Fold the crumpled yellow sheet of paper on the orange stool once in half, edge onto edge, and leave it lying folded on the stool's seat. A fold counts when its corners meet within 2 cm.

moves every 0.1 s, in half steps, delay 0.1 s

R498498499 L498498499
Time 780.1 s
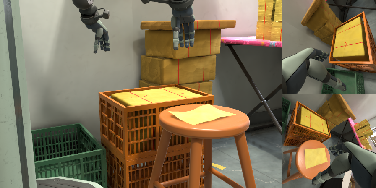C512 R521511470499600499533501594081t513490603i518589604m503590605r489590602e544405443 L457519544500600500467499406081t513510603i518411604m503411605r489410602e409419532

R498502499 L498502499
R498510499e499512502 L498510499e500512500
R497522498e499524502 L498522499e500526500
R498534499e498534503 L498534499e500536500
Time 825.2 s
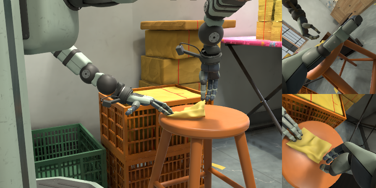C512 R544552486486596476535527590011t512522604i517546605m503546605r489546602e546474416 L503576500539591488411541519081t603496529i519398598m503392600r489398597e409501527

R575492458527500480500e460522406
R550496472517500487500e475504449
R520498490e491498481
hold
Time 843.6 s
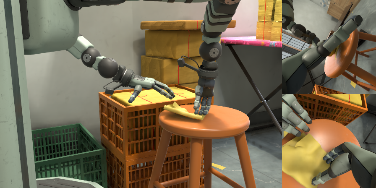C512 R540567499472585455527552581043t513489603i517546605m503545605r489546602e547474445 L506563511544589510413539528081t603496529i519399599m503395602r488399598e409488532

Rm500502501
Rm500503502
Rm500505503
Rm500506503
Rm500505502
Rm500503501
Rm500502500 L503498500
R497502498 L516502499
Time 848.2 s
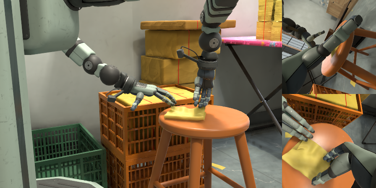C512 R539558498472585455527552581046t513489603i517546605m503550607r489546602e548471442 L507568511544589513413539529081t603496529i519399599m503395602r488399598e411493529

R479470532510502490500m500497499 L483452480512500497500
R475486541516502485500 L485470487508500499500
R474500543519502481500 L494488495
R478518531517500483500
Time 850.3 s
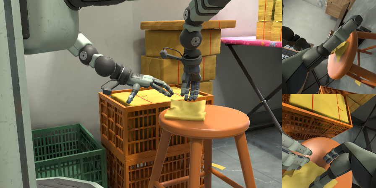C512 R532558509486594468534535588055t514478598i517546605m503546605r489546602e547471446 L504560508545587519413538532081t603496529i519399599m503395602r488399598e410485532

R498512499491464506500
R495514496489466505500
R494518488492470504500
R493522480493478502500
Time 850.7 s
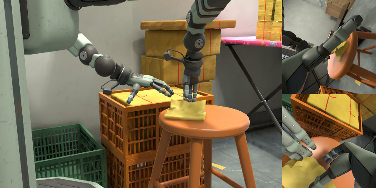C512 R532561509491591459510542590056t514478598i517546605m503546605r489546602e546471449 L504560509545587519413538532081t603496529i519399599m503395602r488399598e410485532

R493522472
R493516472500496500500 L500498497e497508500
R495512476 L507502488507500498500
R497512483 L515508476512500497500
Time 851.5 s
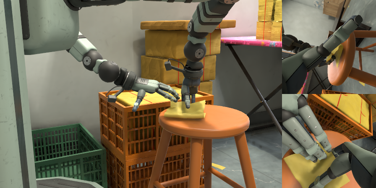C512 R531567502493590457502543590055t514477598i517545605m503545605r489546602e547474447 L510564504547584528414537536081t603496529i519399599m503395602r488399598e415489528

L516524495510500497500
L514524495507500498500e506536482
L510524497e498538486
L503522500e494534491
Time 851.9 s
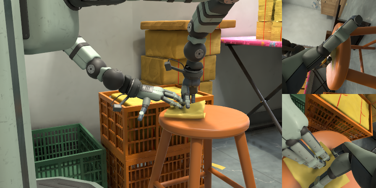C512 R531568502493590457502543590055t514477598i517544605m503545605r489546602e547474447 L513569502549581533415536538081t603496529i519399599m503395602r488399598e418494523

L500520500e496522492
L498518499e499518492
L500514497
L500512497
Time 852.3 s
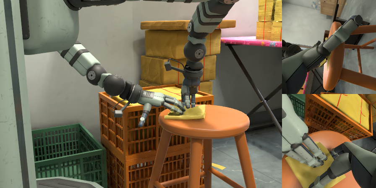C512 R531568502493590457502543590055t514477598i517544605m503545605r489546602e547474447 L514573503549581533415536538081t603496529i519399599m503394602r488399598e418500521

hold
hold
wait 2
L496500495496500502500
L495502489493500502500
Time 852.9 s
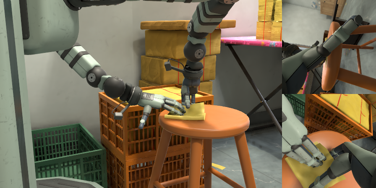C512 R531568502493590457502543590055t514477598i517544605m503545605r489546602e547474447 L514574502549580533415536538081t603496529i519399599m503394601r488399598e418501520

L497502488490500503500
L497500488490500503500
R498502499 L497500488490500503500
L497500488492502501500
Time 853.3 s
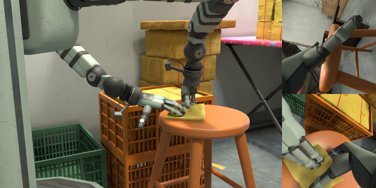C512 R531568502493590457502543590055t514477598i517544605m503545605r489546602e547474447 L513575500548583528414537536081t603496529i518399599m503394601r488399598e417501521

L495502486492502501500
R500500497 L495502486493500502500
L498500493495500504500
hold
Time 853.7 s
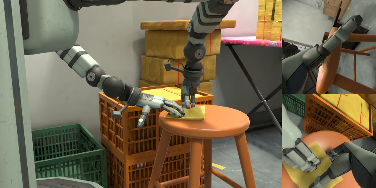C512 R531568502493590457502543590055t514477598i517544605m503544604r489546602e547474447 L512575497547585523414538533081t603496529i518398598m503395602r488399598e417502521

L500498500500500500500
L498500499
L498500499
hold
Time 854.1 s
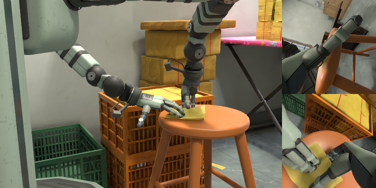C512 R531568502493590457502543590055t514476598i517544605m503544604r489546602e547474447 L512575497546586522414538533081t603496529i518398598m503395602r489399598e417502521

L499500494496500502500
L497500490490500503500
L497500488488500503500
L498502489488502503500
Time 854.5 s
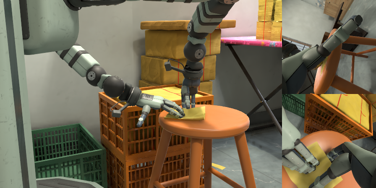C512 R531568502493590457502543590055t514476597i517544605m503544604r489546602e547474447 L512575496545587518413539531081t603496529i518398598m503395602r488399598e417502521

L498502489488502503500
L497500490489500502500
L496500492
hold
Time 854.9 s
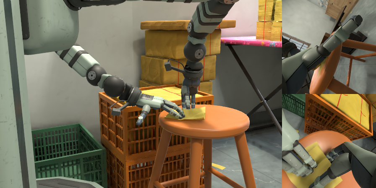C512 R531568502493590457502543590055t514476597i517544605m503544604r489546602e547474447 L512576494544589510413540528081t603496529i518399598m503395602r488398598e416502521

hold
hold
L498492499
L497480500
L494468505499500502500e490482517
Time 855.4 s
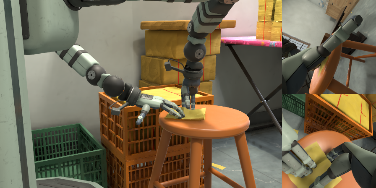C512 R531568502493590457502543590055t514476597i517544605m503544604r489546602e547474447 L512575493544589510413540528081t603496529i519399599m503395602r488399598e416502521

L488462509497500500500
L481458513494500501500
L473458520492500501500
L464466528490500503500
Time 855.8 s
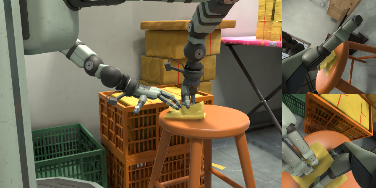C512 R531568502493590457502543590055t514476597i517544605m503544604r489546602e547474447 L509567495543590508412540527081t603496529i519399599m503395602r488399598e413497526

L456478532489500502500
L455488534486500502500
L455494534486500502500
L472496521
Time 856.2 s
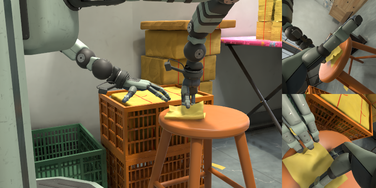C512 R531568502493590457502543590055t514476597i517544605m503544604r489546602e547474447 L500563502541591500411540523081t603496529i519399599m503395602r488399598e405492533

L487498508
L498500499
hold
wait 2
R500494500
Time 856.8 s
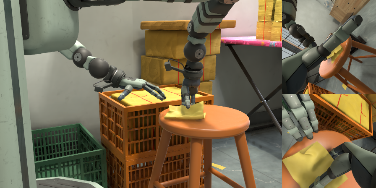C512 R531568502493590457502543590055t514476597i517544605m503544604r489546602e547474447 L497563504541591498411540522081t603496529i519399599m503395602r488399598e401491535

R500486503
R501486513
R502488524
R508484530
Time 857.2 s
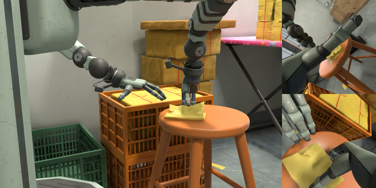C512 R531566504493590457502543590057t514476597i517545605m503545605r489546602e547473447 L498563504541591498411540522081t603496529i519399599m503395602r488399598e401491535

R510476530
R513460519503502500500e502492501
R516446505506508499500 Le496506499
R525446483512516497500
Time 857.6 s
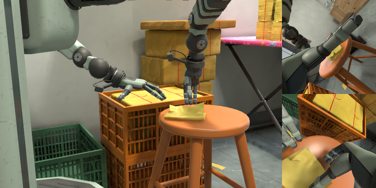C512 R534560509492590458504542591057t514476597i517546605m503545605r489546602e546471450 L497563504541591498411540522081t603496529i519399599m503395602r488399598e401490534

R532452469522522494500
R540460455528522493500
R545472446528518493500
R552484436525510493500
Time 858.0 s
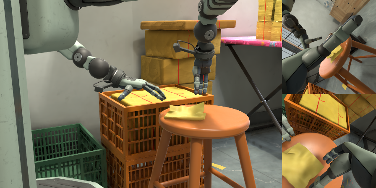C512 R541551502491596474518527595057t514476597i517546605m503545605r489546602e548471433 L497563504541591498411540522081t603496529i519399599m503395602r488399598e401491535

R555492431521504495500
R556496427516502495500
R551498431512500497500
R530498455507500498500
